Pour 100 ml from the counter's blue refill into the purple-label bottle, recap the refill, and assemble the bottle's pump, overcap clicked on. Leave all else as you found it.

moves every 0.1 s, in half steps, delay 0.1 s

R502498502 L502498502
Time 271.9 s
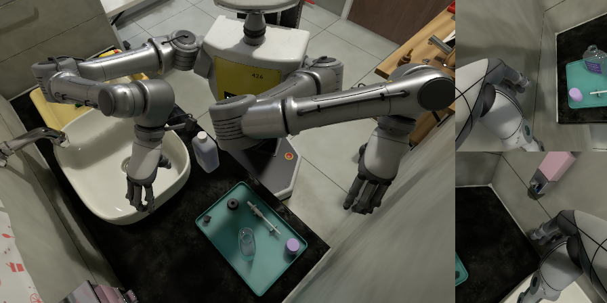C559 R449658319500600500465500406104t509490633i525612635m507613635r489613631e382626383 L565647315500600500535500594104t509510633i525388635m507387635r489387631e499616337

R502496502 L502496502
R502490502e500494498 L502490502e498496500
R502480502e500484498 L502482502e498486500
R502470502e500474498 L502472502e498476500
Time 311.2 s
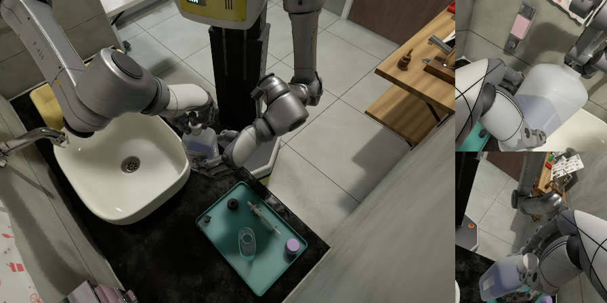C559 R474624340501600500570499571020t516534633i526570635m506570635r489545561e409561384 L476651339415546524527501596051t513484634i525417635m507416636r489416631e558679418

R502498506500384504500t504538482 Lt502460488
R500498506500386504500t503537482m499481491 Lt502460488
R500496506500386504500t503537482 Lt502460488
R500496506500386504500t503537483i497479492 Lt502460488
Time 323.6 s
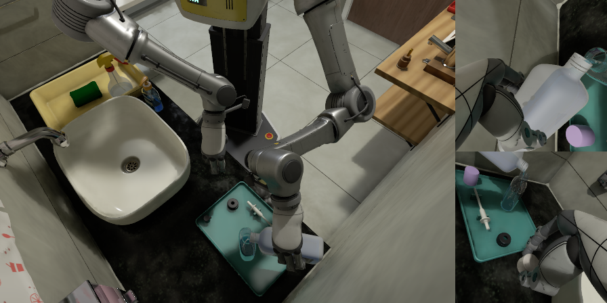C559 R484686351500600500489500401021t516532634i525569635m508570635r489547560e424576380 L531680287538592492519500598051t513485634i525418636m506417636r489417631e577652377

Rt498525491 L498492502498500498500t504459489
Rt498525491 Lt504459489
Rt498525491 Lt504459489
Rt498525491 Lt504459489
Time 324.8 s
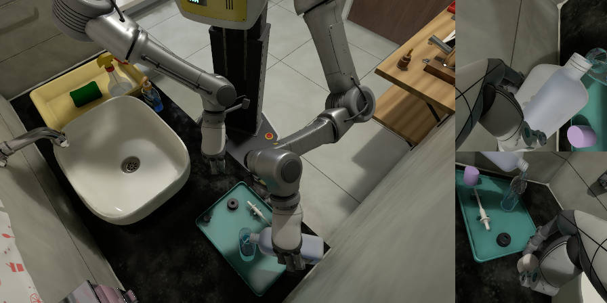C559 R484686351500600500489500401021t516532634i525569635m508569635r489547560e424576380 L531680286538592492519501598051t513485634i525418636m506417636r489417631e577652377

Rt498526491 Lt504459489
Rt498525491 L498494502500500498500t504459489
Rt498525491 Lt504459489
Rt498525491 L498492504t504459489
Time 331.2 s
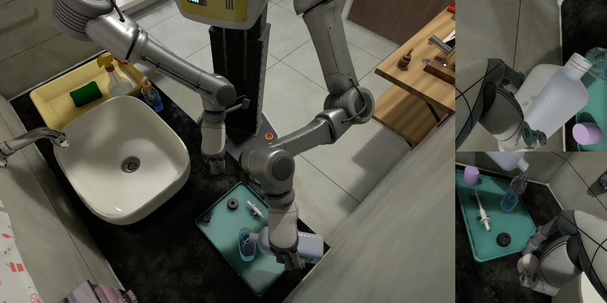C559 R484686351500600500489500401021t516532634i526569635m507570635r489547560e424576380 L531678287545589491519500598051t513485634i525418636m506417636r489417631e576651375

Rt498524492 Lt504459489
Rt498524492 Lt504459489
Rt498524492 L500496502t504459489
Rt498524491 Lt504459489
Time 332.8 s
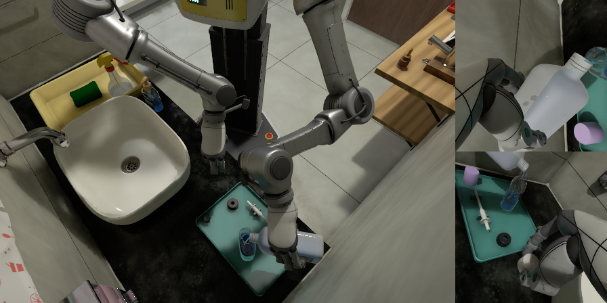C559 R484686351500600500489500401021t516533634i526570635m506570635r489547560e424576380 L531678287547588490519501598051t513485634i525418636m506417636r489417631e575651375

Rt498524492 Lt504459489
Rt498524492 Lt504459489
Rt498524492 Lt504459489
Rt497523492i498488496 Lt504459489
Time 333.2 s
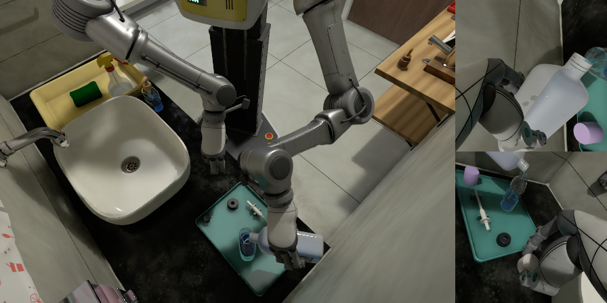C559 R484686351500600500489500401021t516532634i526569635m506569635r489547560e424576380 L531678287547588490519501598051t513485634i525418636m506417636r489417631e575651375

Rt497523492m500490496 Lt504459489
Rt497523492 Lt504459489
Rt497523492 Lt504459489
Rt497523492 Lt504459489
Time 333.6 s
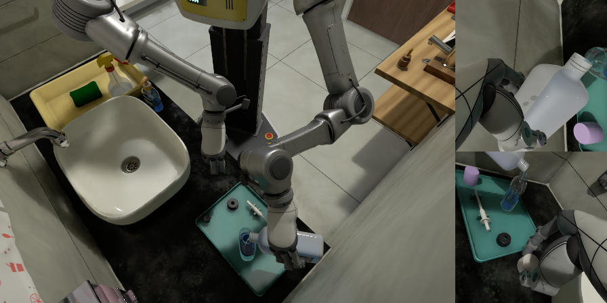C559 R484686351500600500489500401021t516532634i526569635m507570635r489547560e424576380 L531678287547588490519501598051t513485634i525418636m506417636r489417631e575651375

Rt497524492 L500496502500500502500t504459489
Rt497524492 L500498502502500504500t504459489
Rt497524492 L500502502502500508500t504459489
Rt497523492 L502506502501500512500t504459489
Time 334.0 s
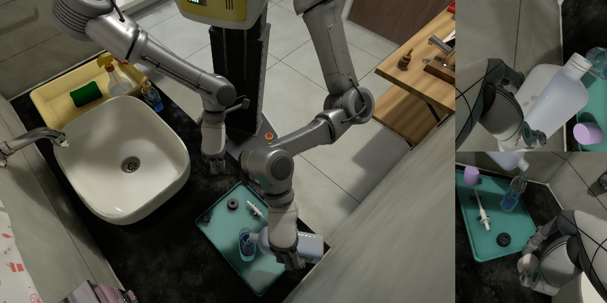C559 R484686351500600500489500401021t516532634i526569635m507570635r489547560e424576380 L531678287545589491519500598051t513485634i525418636m506417636r489417631e576651375

Rt497523492 L504508502501500514500t504459489
Rt497523492 L502506502501500512500t504459489
Rt497524492 L500502504502500508500t504459489
Rt497524492m500489496 Lt504459489
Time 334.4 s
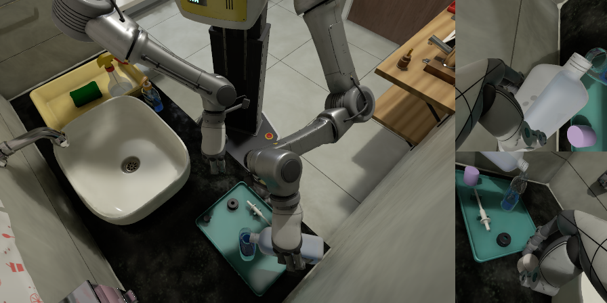C559 R484686351500600500489500401021t516532634i526569635m507570635r489547560e424576380 L531680286537593492519501598051t513485634i525418636m506417636r489417631e577652377

Rt497524492 Lt504459489
Rt497524492 L500496502t504459489
Rt497524492 Lt504459489
Rt497523492 Lt504459489
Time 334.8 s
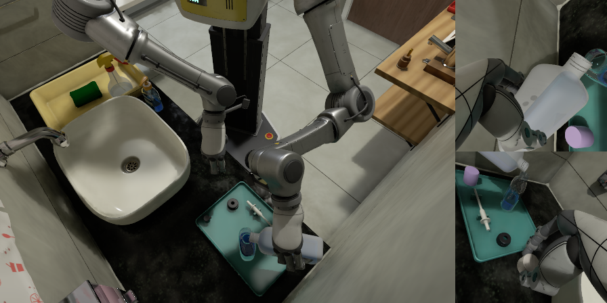C559 R484686351500600500489500401021t516532634i526569635m507570635r489547560e424576380 L531681287536593492519501598051t513485634i525418636m506417636r489417631e577652378

Rt497523492m499490496 Lt504459489
Rt497523492 Lt504459489
Rt497523492 Lt504459489
Rt497524492m500489496 Lt504459489
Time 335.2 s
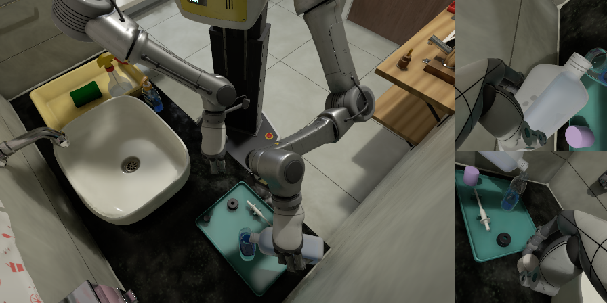C559 R484686351500600500489500401021t516532634i526569635m507570635r489547560e424576380 L531681287536593492519501598051t513485634i525418636m506417636r489417631e577652378

Rt497524492 Lt504459489
Rt497524492 Lt504459489
Rt497524492 Lt504459489
Rt497523492 Lt504459489
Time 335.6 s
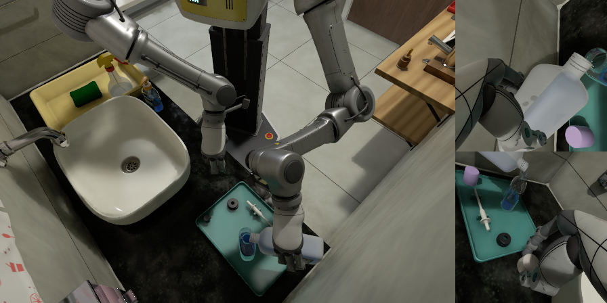C559 R484686351500600500489500401021t516532634i526569635m507570635r489547560e424576380 L531681287536593492519501598051t513485634i525418636m506417636r489417631e577652378

Rt497523492 Lt504459489
Rt497523492m500490496 Lt504459489
R498488502500496500500t499532487i497483494m499485494 L498494504500500502500t504459489
R498472502500492500500t500535485i497482493m499484493 L500494504502500508500t504459489
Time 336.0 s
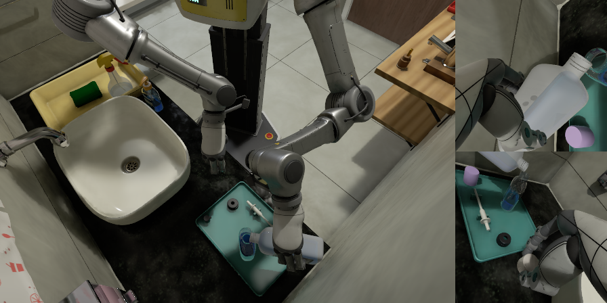C559 R484686351500600500489500401021t516532634i526569635m507570635r489547560e424575380 L531681287536593492519501598051t513485634i525418636m506417636r489417631e577652378

R494446500500484500500t500537484i497480493m499482492 L498490506503500518500t504459489
R492420496500476500500t500536484e469424512 L493480512505500526500t504459489
R490400493500470500500t500536485e465412518 L483470521506502532500t504459489
R488394491500468500500t500535486i496482493m499483493e457408526 L470462534508502536500t504459489
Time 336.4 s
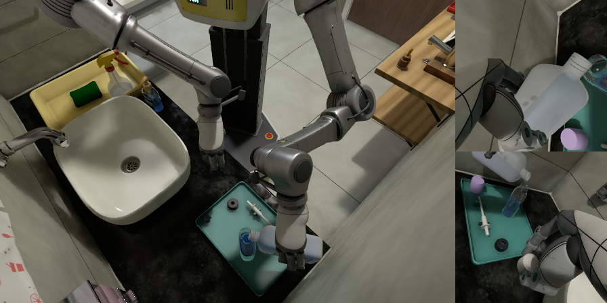C559 R484676350500600500500500400020t516533634i527569635m507569635r489547560e420566381 L530679287525597495519500598051t513485634i525418636m506417636r489417631e579653379

R485394489500468498500t499533486m499484493e454412532 L460458546508502536500t504459489
R485394487500468498500t499531488i497484494m499485494 L455460550508502536500t504459489
R485392487500468500500t499530488m499486494 L453462552508502536500t504459489
R485394487502468500500t499529489i498485495 L453464552508502536500t504459489
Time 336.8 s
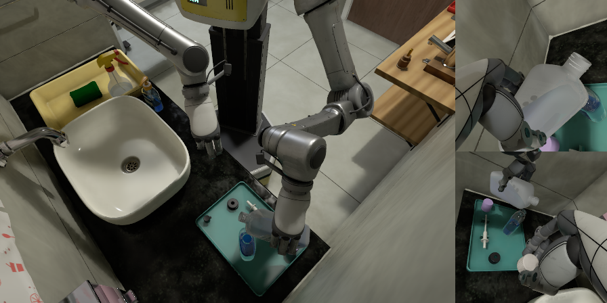C559 R481651347500600499526499403020t516532634i526569635m507569635r489547560e409542390 L520671297495600501521500598051t513485634i525418636m506417636r489417631e580657385

R485394485502468498500t499529490i497485495 L451466552508502536500t504459489
R483394485500468498500t499528490 L451468552508502536500t504459489
R481396483500468498500t499528490m499487495 L449470553508502534500t504459489
R481402483502468498500t499528490i497486495 L449470553510502535500t504459489
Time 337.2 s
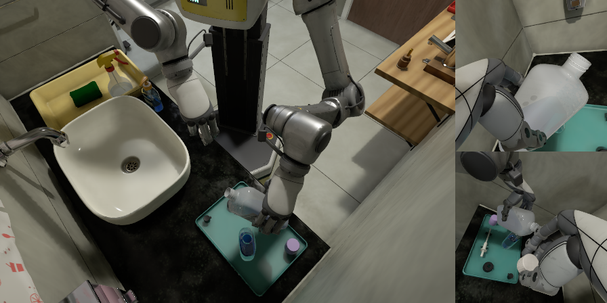C559 R478632344499600499545500411021t516532634i526569635m507569635r489547560e401533397 L511666306472596506522501598051t513485634i525418636m506417636r489417631e578661389

R481418485502472498500t499528490 L449472553510502537500t504459489
R485446489500482498500t499528490 L451472552510502537500t504459489
R492472496500490498500t499529490 L451474554508502536500t504459489
Rt499529489i498485495 L451474554508504536500t504459489
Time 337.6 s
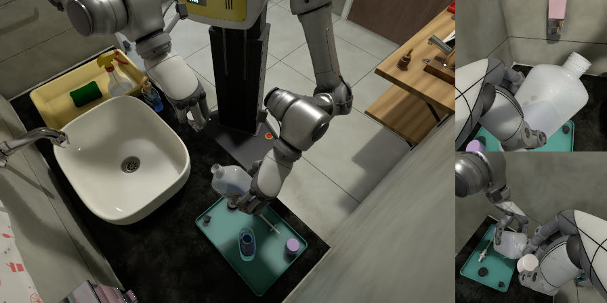C559 R475615340500600499561500421021t516532634i526569635m507569635r489547560e388536401 L498659319446583513523500597051t513485634i525418636m506417636r489417631e571669399

Rt499529489 L451476554510504537500t504459489
R498498504t499529489 L449476553510502537500t504459489
Rt499529489i497485495 L447478555510502535500t504459489
Rt499528489 L447480553510502535500t504459489
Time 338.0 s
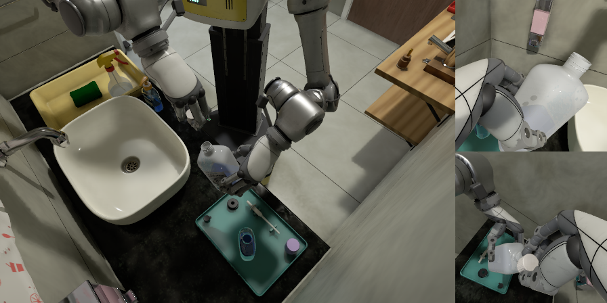C559 R475615340500600500562500422020t516532634i527569635m507569635r489547560e387537401 L487654330427565519525500597051t513485634i525418636m506417636r489417631e564675409

Rt499528490 L453486548508502532500t504459489
Rt499528490 L464490538507502524500t504459489
Rt499528489 L477494525503502516500t504459489
Rt499528490 Lt504459489
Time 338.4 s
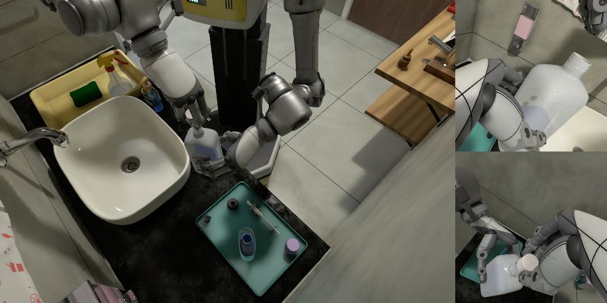C559 R474615340500600500562500422021t516532634i526569635m507569635r489547560e387537401 L477650339415548523526500596051t513485634i525418636m506417636r489417631e558679417

Rt499528490 L498498504t504459489
Rt499528490 Lt504459489
Rt499528490 Lt504459489
Rt499528490 Lt504459489
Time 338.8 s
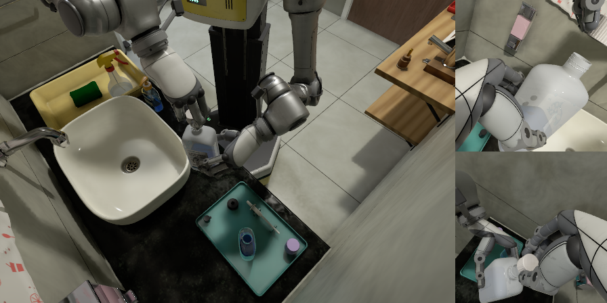C559 R475615340500600500562500422021t516532634i526569635m507569635r489547560e387537401 L477651339415546523527500596051t513485634i525418636m506417636r489417631e558679418

Rt499528490 Lt504459489
R500498504t499528490 Lt504459489
Rt499528490 Lt504459489
Rt499528490 Lt504459489
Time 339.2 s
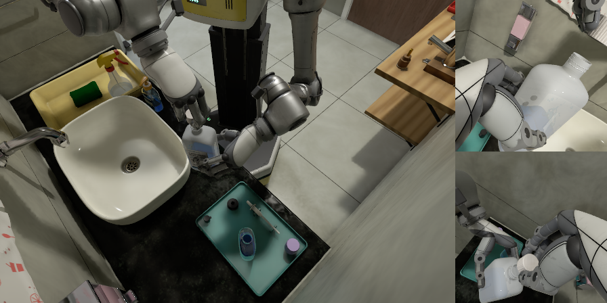C559 R475615340500600500562500422021t516532634i526569635m507569635r489547560e388537401 L477651339415546523527501596051t513485634i525418636m506417636r489417631e558679418

R500498504t499528490 Lt504459489
Rt499528490 Lt504459489
Rt499528490 Lt504459489
Rt499528490 Lt504459489
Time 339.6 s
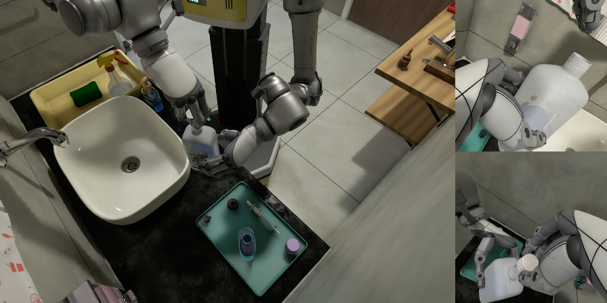C559 R475615340500600500562500422021t516532634i526569635m507569635r489547560e388537401 L477651339415546523527501596051t513485634i525418636m506417636r489417631e558679418

Rt499528490 Lt504459489
Rt499528490 Lt504459489
Rt499528490 Lt504459489
Rt499528490 Lt504459489
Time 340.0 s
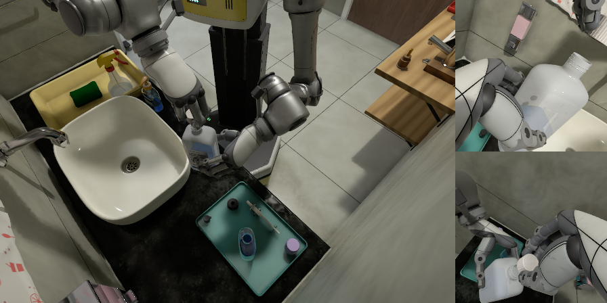C559 R475615340500600500562500422021t516532634i526569635m507569635r489547560e388537401 L477651339415546523527501596051t513485634i525418636m506417636r489417631e558679418

Rt499528490 Lt504459489
Rt499528490 Lt504459489
Rt499528490 Lt504459489
Rt499528490 Lt504459489
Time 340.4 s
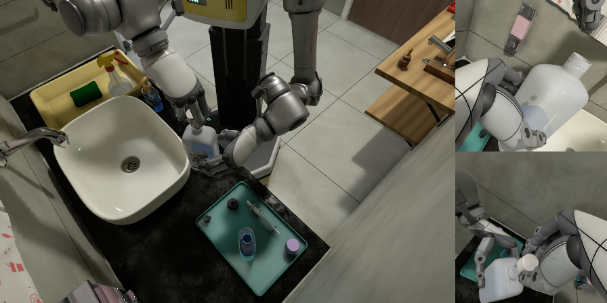C559 R475615340500600500562500422021t516532634i526569635m507569635r489547560e388537401 L477651339415546523527501596051t513485634i525418636m506417636r489417631e558679418

Rt499528490 Lt504459489
Rt499528490 Lt504459489
Rt499528490 Lt504459489
Rt499528490 Lt504459489
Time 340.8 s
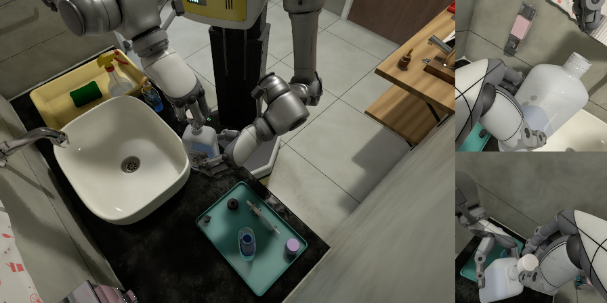C559 R475615340500600500562500422021t516532634i526569635m507569635r489547560e388537401 L477651339415546523527501596051t513485634i525418636m506417636r489417631e558679418

Rt499528490 Lt504459489
Rt499528490 Lt504459489
R500504504t501536484i496481492m499483492 Lt504459489
R500512504t502538483i496480492m499482491 Lt504459489
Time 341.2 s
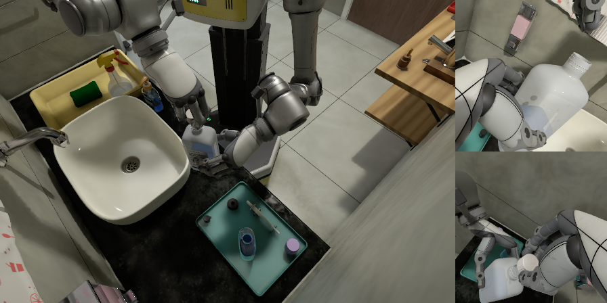C559 R475615340500600500562500422021t516532634i526569635m507569635r489547560e388537401 L477651339415546523527501596051t513485634i525418636m506417636r489417631e558679418

R500522504t502539482i496478491m499481491 Lt504459489
R500528504t502541481m500480491 Lt504459489
R500528504t502541481 Lt504459489
R498524504t502541481e507510490 Lt504459489
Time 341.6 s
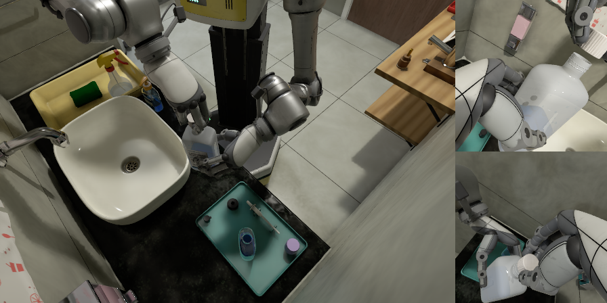C559 R475620340500600500562500422020t516532634i526568635m507569635r489547560e388539400 L477651339415546523527500596051t513485634i525418636m506417636r489417631e558679418

R500520504t502539482i496479492m498481491 Lt504459489
R500516504t502538483i496480492 Lt504459489
R498512504500510502500t501534486i497482493m498484493 Lt504459489
R498506504500524502500t501535486m499483493 L498494504500500500500t504459489
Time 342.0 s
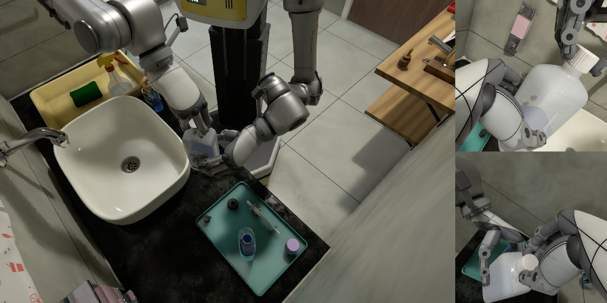C559 R475624340501600500562499421020t516532634i525569635m507569635r489547560e390538399 L477651339415547524527500596051t513485634i524418636m506417636r489417631e558679418

R500504504500548500500t501536485i498481493 L500492504t504459489r500505499
R500504504500570500500t501536485 Lt504459488
R500504504500588502500t501536485e618432506 Lt504458488
R500504504500600502500t501535485 Lt504458488
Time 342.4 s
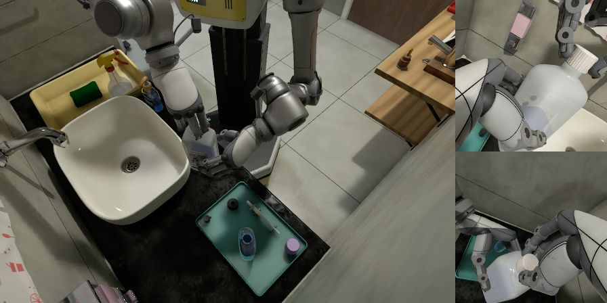C559 R475624340501600500535500406020t516532634i527568635m508569635r489547560e401528401 L476651339415547524527500596051t513485634i524418636m506417636r488417631e558679418

R500506502500608502500t501535486e629474493 Lt504458488i499524494
R498506502500612502500t501535486m498483493 Lt504458488
R498506502500614504500t502535486 Lt504458488
R498506504500612504500t502535486i496482494e586542470 Lt504459489
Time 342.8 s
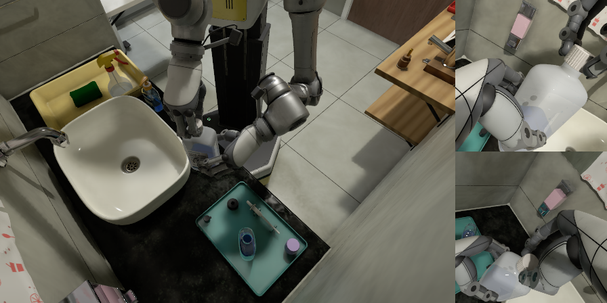C559 R475624340501600500452501412020t516532634i527568635m508569635r489547560e430521400 L477651339415546524527500596051t513485634i525418636m506417636r488417631e558679418

R500506504500612502500t502534486e554570457 Lt504459489
R498506504500612502500t502534486e531594446 Lt504459489i499523495
R498508504502612502500t502534486e525600447 Lt504459489
R498508504502612502500t502533487m499484493e524600453 Lt504459489
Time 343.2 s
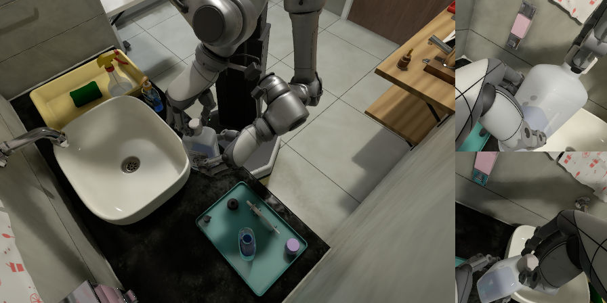C559 R475624340501600499407500464020t516532634i527568635m508569635r489547560e437531393 L477651339415547524527500596051t513485634i525418636m506417636r488417631e557679418

R500506504500612502500t502533487i496483493e522596461 Lt504460489
R500506506500612502500t502533487 Lt504460489
R498508506502614500500t502532487e513578477 Lt504460490
R496508504502612500500t502533487i496483494e503572480 Lt504460490
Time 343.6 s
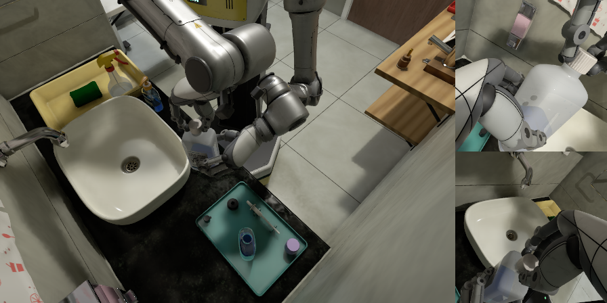C559 R475624340500600500414500552020t516532634i527568635m508569635r489547560e441552385 L477651339415547524527500596051t513485634i525418636m506417636r488417631e558679418

R498506504500612500500t502534487m498484493e483566481 Lt504460490i498522495m500513497
R498506504500612500500t503535485i496482493m498483492 Lt504461490
R496506504500612498500t503535485i496481493 Lt504461490
R496506506500612498500t503535486 Lt504461490r500504500
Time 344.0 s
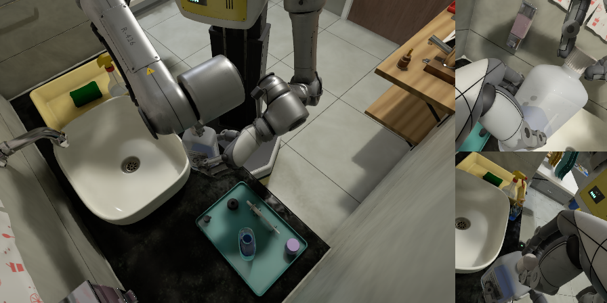C559 R475624340499600500478500598020t516532634i526568635m507569635r489547560e433562382 L477651339415547524527500596051t513485634i524418636m506417636r488417631e558679418

R496506506500612498500t503536485 Lt504461490
R498506504500612498500t503537484i497480492m499482492 Lt504461490
R498504504500614496500t503537484 Lt504461490r501505499
R498504504500614496500t503537484 Lt504461490
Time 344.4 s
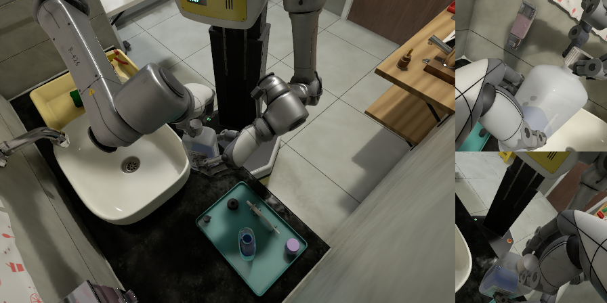C559 R475624340499600499546501589020t516532634i526568635m507569635r489547560e417562383 L476651339415546524527500596051t513485634i524418636m506417636r488417632e558679418

R498504504500612496500t503537484i496481493 Lt504462490i499521495
R498506506500612496500t503537484 Lt504462490
R496506506500602496500t503537484 Lt504462490
R496504506498564496500t503537484 Lt504461490
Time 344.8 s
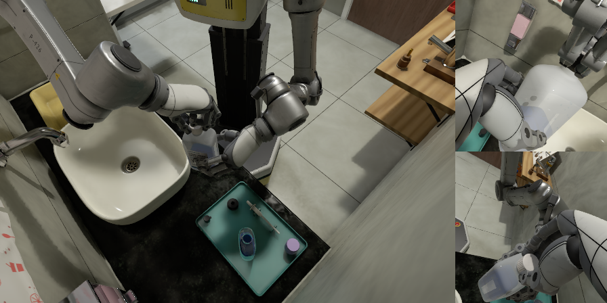C559 R475625340499600500596501527020t516532634i526568635m507569635r489547560e395555390 L476651339415546524527500596051t513485634i524418636m506418636r489417631e558679418

R498504504t503537484 Lt504461490
Rt503537484 Lt504461490r500504499
Rt504537484 Lt504461490
Rt504537484 Lt504462490
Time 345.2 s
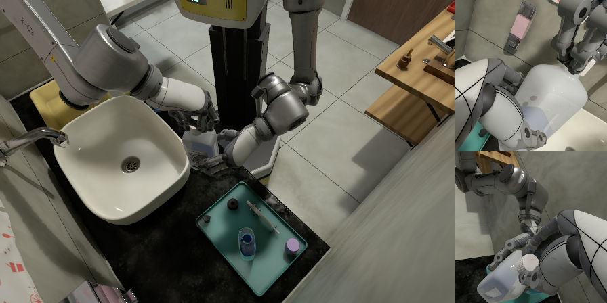C559 R475625340500600500600500500020t516532634i526568635m507569635r489547560e390551394 L477651339415546524527500596051t513485634i524418636m506418636r489417631e558679418

Rt501520494i498490497m499491497 Lt504462490
Rt500499500i500499500m500499500 Lt504462490
Ri500501500m500501500 Lt504461490
Lt504461490
